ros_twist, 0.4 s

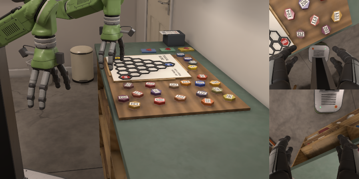R 392 -238 147, 0 0 -100, 0 100 0, 126, tips 18 -74 147, 18 74 147, -18 74 147, -18 -74 147. L 453 113 147, 0 0 -100, 0 -100 0, 99, tips 18 58 147, 18 -57 147, -18 -57 147, -18 57 147. Base. Camera 902 -1003 554, -28 87 -40, 95 31 2

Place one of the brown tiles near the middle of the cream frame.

right_twist: {linear: {x: 0.000, y: 0.000, z: 0.000}, angular: {x: 0.00, y: 0.00, z: 0.00}}
right_gripper: {position: 0.126}
right_thumb: {thumb_x: 0.000, thumb_y: 0.000, thumb_z: 0.000}
right_index: {index_x: 0.000, index_y: 0.000, index_z: 0.000}
right_middle: {middle_x: 0.000, middle_y: 0.000, middle_z: 0.000}
right_ring: {ring_x: 0.000, ring_y: 0.000, ring_z: 0.000}
left_twist: {linear: {x: 0.017, y: 0.034, z: 0.000}, angular: {x: 0.00, y: 0.01, z: 0.02}}
left_gripper: {position: 0.074}
left_thumb: {thumb_x: 0.000, thumb_y: -0.022, thumb_z: 0.000}
left_index: {index_x: 0.000, index_y: 0.031, index_z: 0.000}
left_middle: {middle_x: 0.000, middle_y: 0.031, middle_z: 0.000}
left_ring: {ring_x: 0.000, ring_y: -0.031, ring_z: 0.000}
cmd_vel: {linear: {x: 0.000, y: 0.000}, angular: {z: 0.000}}
